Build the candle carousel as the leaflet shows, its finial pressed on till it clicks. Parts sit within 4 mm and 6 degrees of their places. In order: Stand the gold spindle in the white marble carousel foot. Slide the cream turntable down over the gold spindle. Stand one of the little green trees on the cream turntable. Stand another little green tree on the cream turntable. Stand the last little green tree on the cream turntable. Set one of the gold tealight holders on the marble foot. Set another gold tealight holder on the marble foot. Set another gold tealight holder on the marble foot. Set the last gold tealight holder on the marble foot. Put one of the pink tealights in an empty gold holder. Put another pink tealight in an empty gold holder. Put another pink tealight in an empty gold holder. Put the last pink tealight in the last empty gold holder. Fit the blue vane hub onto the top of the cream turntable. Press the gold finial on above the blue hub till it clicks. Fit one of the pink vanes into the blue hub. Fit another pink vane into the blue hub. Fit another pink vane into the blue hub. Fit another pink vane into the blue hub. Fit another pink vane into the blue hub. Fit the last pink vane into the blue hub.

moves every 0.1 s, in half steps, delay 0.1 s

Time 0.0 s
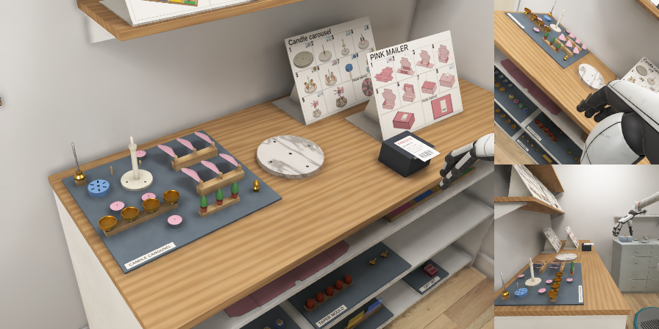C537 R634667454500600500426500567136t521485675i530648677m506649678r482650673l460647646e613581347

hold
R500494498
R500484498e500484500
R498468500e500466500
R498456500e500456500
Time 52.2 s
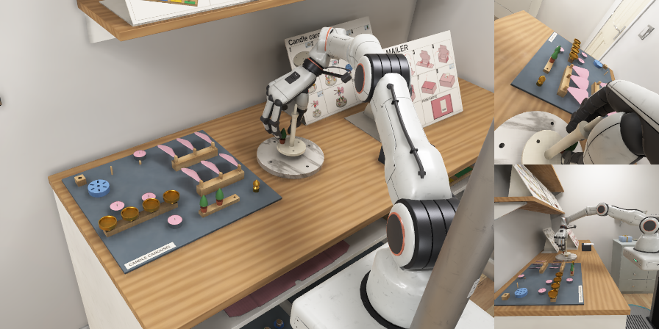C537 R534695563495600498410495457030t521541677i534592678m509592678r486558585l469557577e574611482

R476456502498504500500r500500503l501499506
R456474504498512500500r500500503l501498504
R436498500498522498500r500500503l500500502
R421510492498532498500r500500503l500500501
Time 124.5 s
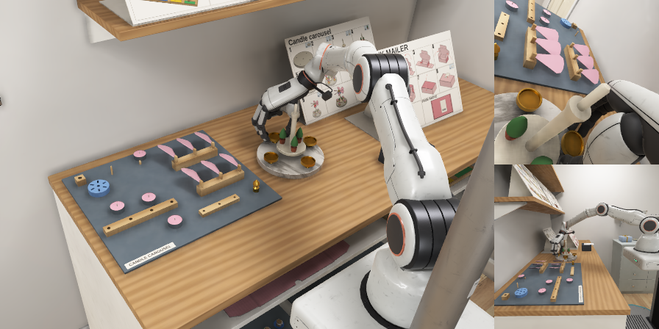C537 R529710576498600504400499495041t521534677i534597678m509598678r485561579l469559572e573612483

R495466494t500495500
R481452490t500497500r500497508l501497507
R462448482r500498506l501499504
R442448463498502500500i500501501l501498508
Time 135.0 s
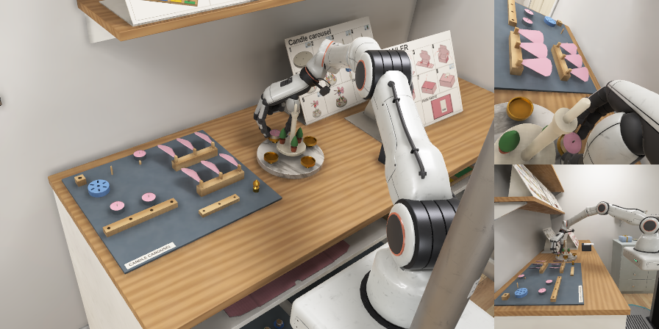C537 R529707576498600499400498508035t521538677i534595678m509594677r485560579l469560572e574609482

R496466496t500494500i500505500m500507500r501496504
R483458490r500498508l501497507
R464458479r500499506l502496506
R442460465r500500504l501498507
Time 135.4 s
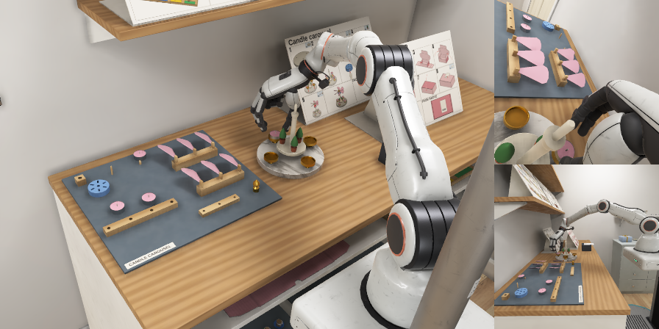C537 R525699574497600500400498508047t521532677i534600678m509601678r486558587l469556578e572604479

R429460455500498500500r500500503l501499506
R416464442500496500500r500500503l500501504
R409470432500496500500r500500503l501500503
R407476429500496500500r500500503
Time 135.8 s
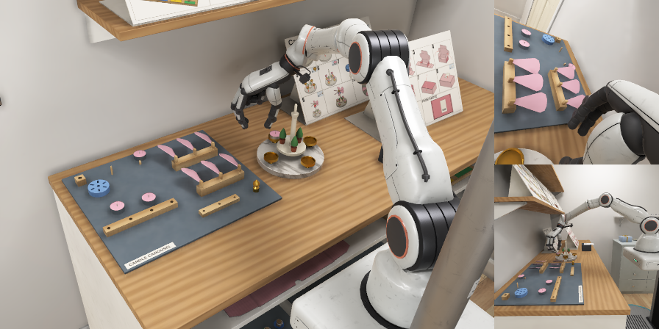C537 R507692563498600500400498506047t521532677i534600678m509601678r486557591l469556584e565593472

R408482427500494502500r500500503
R410490422500494502500
R410496420500496502500
R412502418500496500500
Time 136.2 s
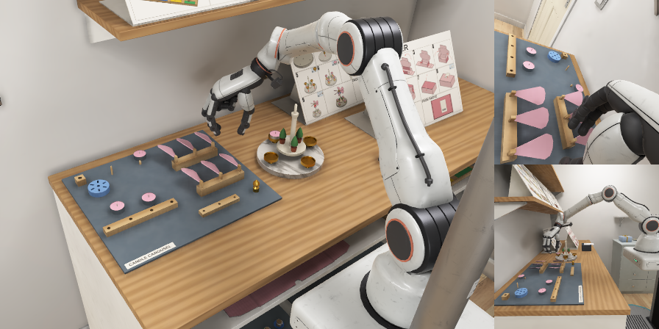C537 R487690547497600500400497502047t521532677i534600678m509601678r486557593l470555585e557585463

R416508420500496500500
R418512418500496502500
R417516416500496502500
R419522415500496502500
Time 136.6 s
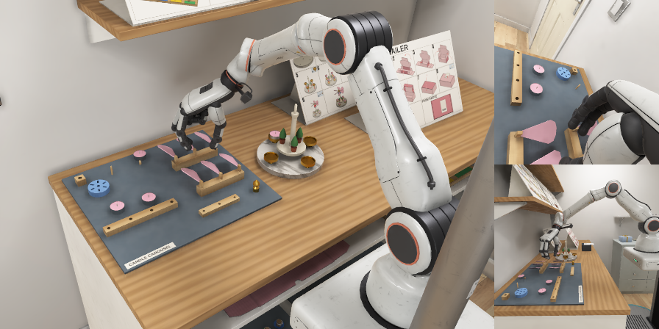C537 R468693529498600500400498499047t521532677i534600678m509601678r486557593l470555585e549582455

R424526417500496502500
R424534417500496502500
R426536421500496502500
R437538432500496502500
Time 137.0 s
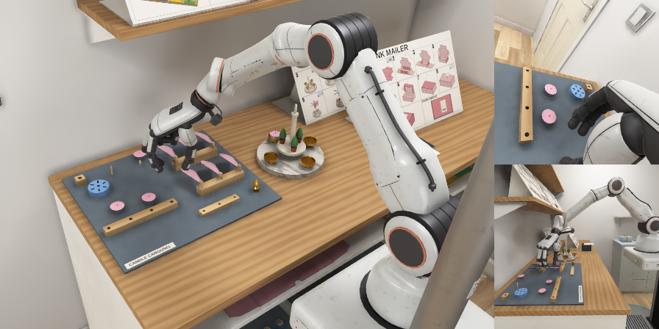C537 R450700512498600500400498496047t521532677i534600678m509601678r486557593l470555585e541582450

R446534445
R458530458
R469526471
R485514487
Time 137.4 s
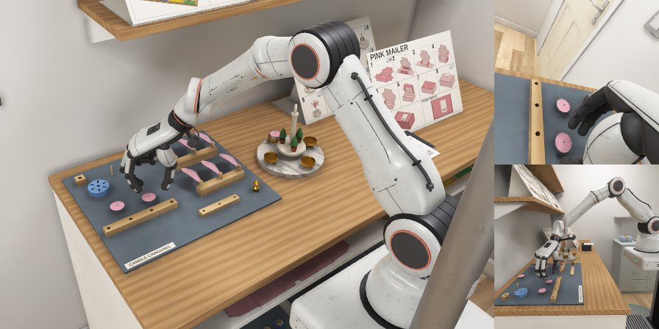C537 R441707503498600500400498496047t521532677i534600678m509601678r486557593l470555585e535584448

hold
R502496502
hold
hold
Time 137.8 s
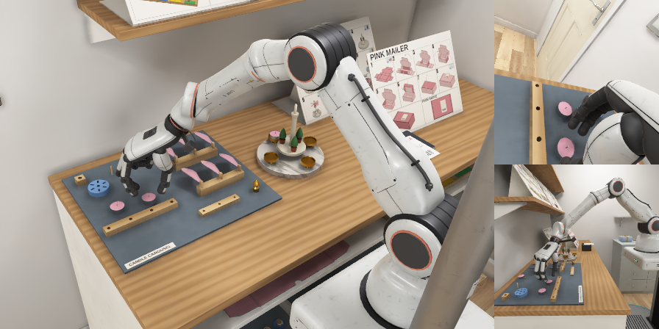C537 R439708502497600500400497496047t521532677i534600678m509601678r486557593l470555585e534586448

hold
R504498502
R506500501
hold
hold
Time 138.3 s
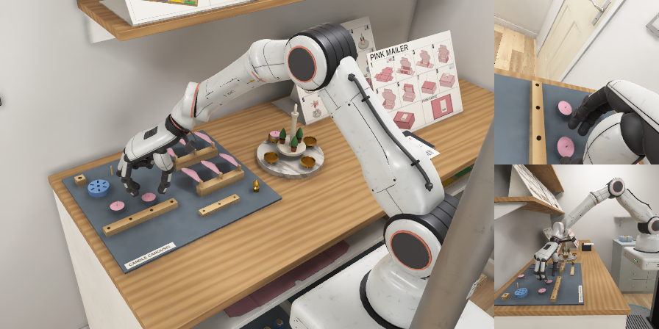C537 R440708502497600500400497495047t521532677i534600678m509601678r486557593l470555585e534586448

hold
R502514500
R500528500500498502500
R500530500
R502520500
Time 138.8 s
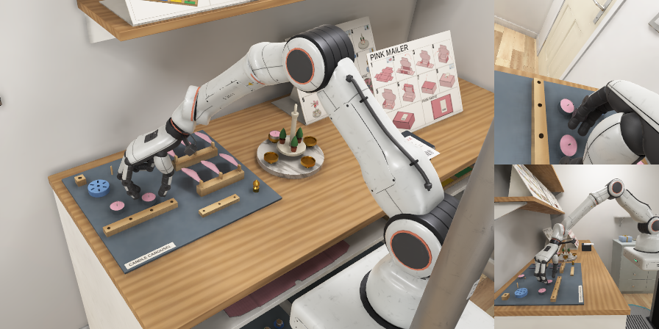C537 R439712503497600500400497495047t521532677i534600678m509601678r486557593l470555585e533588450

hold
R502502500
hold
R502498500
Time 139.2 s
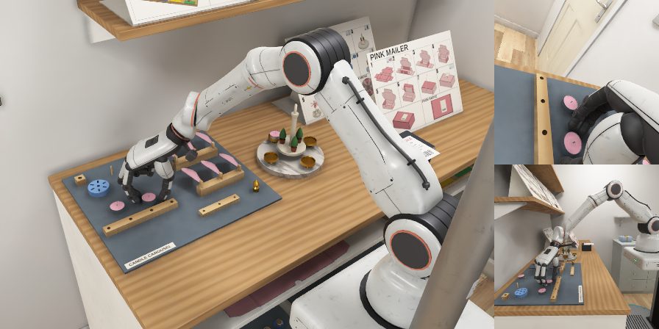C537 R439715503497600500400497495047t521532677i534600678m509601678r486557593l470555585e532589450

Rt500504500i500497500m500498501
Rt500506500i500494500m500496501
Rt500506500m500495500
Rt500505500i500494500m500494500
Rt500505500i500494500m500494500
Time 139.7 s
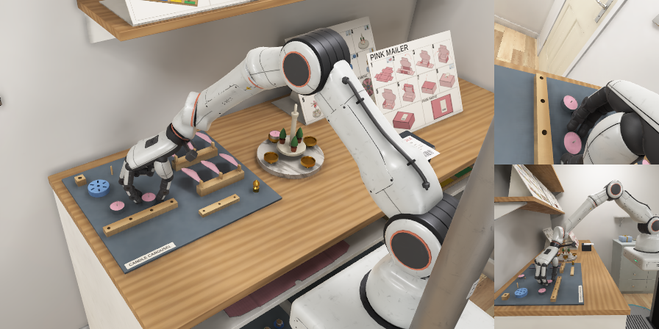C537 R439715503496600500400496495035t521538677i534594678m509595678r486557593l470555585e532589450

Rt500505500i500494500m500495500
Rt500500499i500499500m500494500
Rt501504499i499497499m500498499l500500499
Rt501509498i499496499m500498499r500500498l500500497
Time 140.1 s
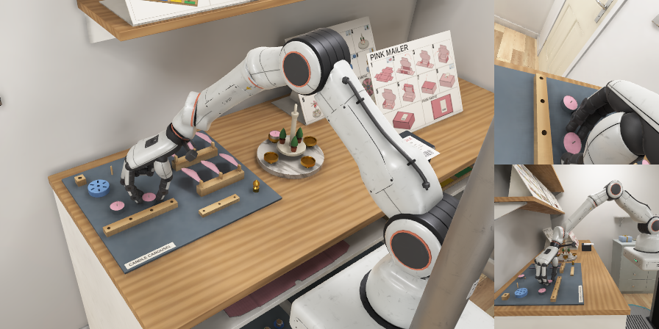C537 R439715503496600500400496495032t521538677i534592679m509591679r486557593l470555585e532589450

Rt501512498i499495499m500498498r500500496l501500496
R502494500t501509498r500500496l501501496
R504480502r500500496l501501496
R507464505r500500496l501501496
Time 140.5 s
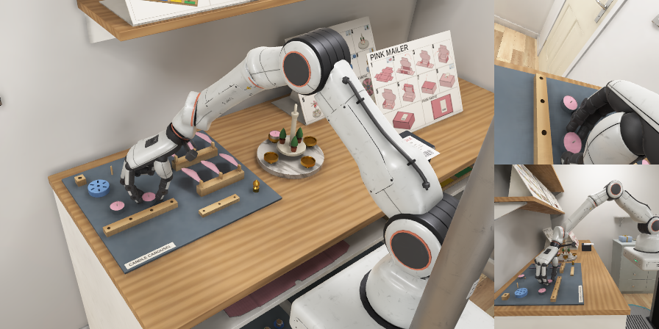C537 R439713503496600500400496495030t521540677i534592679m509592678r486557589l470556580e533588450

R516450521r500501496
R530444539498502500500t500509498r500501496l500501497
R546440562498506500500i499494498m500496499r499501496l500501497
R559444573500508498500t501510498r499501496l500501497
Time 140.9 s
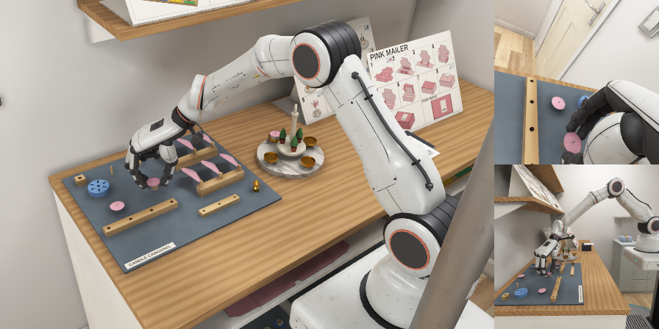C537 R445702511496600500400496497030t521540677i534591679m509592678r486558584l470558576e538584450

R570448580500510498500t501511497r499501497l500501497
R576452583500512500500r500501497l500501498
R579456585500512500500r500502498
R580462581500512498500i499493498m500495498l500501499
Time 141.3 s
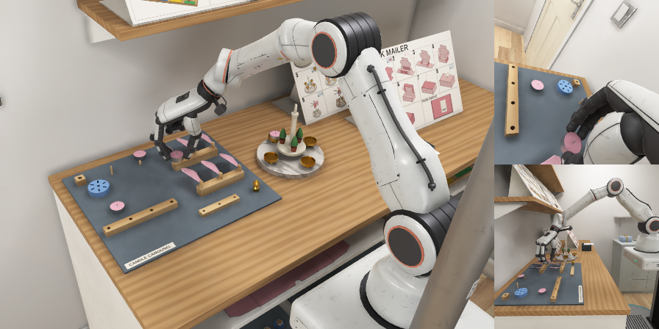C537 R461691529496600501400496505030t521540676i534592678m509592678r486559580l469559573e547581454

R584466580500512498500
R588468580500514498500
R592470577500514498500
R592476573500514500500
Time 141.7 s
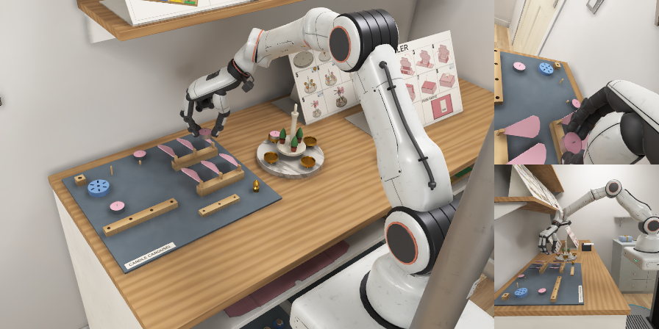C537 R480685546496600500401496515030t521540676i534591678m509591678r486560580l469560572e555582459

R595480571500516500500
R599482569500516498500
R601484567502516498500
R603488564502516498500
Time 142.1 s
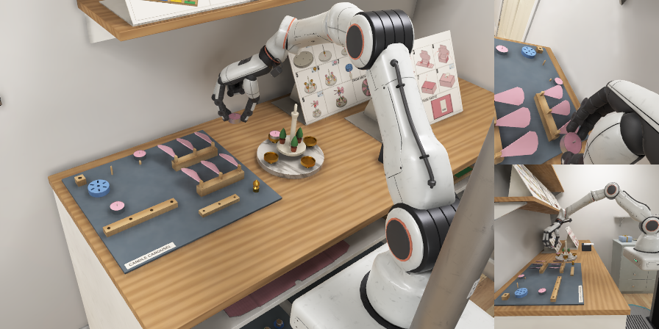C537 R502681561496600501404496527030t521540676i534591678m509591678r486560580l469560572e564583463

R606494558502518498500
R608500554500518500500
R611506547500518500500
R613512543502518498500
